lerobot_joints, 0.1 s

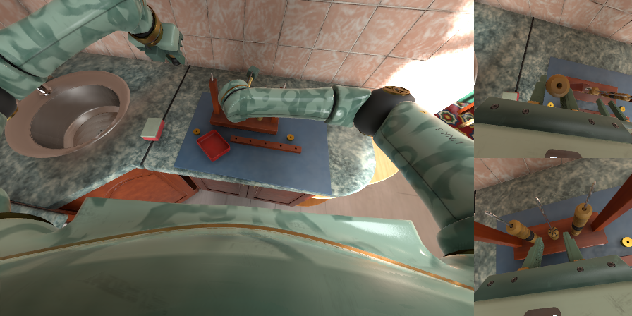R joints 74 9 -93 96 64 -110 -48, 512 6 133, 66 -8 -75, -12 -99 0, 40. L joints 78 47 -68 106 88 -98 -101, 563 221 263, 54 -6 -84, -12 -99 0, 26. Torso joints 423. Base. Camera 102 5 559, 44 3 -90, 7 -100 0
{"right_j1.pos": 74.2, "right_j2.pos": 9.4, "right_j3.pos": -92.9, "right_j4.pos": 96.3, "right_j5.pos": 64.3, "right_j6.pos": -109.9, "right_j7.pos": -48.4, "right_grip.pos": 36, "left_j1.pos": 78.4, "left_j2.pos": 46.9, "left_j3.pos": -67.5, "left_j4.pos": 106.3, "left_j5.pos": 87.9, "left_j6.pos": -98.2, "left_j7.pos": -101.5, "left_grip.pos": 23, "t1.pos": 423.0, "forward.pos": 0.0, "left.pos": 0.0, "turn_left.pos": 0.0}

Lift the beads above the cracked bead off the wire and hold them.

{"right_j1.pos": 74.1, "right_j2.pos": 9.5, "right_j3.pos": -92.9, "right_j4.pos": 96.3, "right_j5.pos": 64.1, "right_j6.pos": -109.7, "right_j7.pos": -48.5, "right_grip.pos": 36, "left_j1.pos": 77.5, "left_j2.pos": 50.0, "left_j3.pos": -66.3, "left_j4.pos": 106.0, "left_j5.pos": 88.2, "left_j6.pos": -96.3, "left_j7.pos": -105.3, "left_grip.pos": 18, "t1.pos": 423.0, "forward.pos": 0.1, "left.pos": 0.2, "turn_left.pos": 0.0}
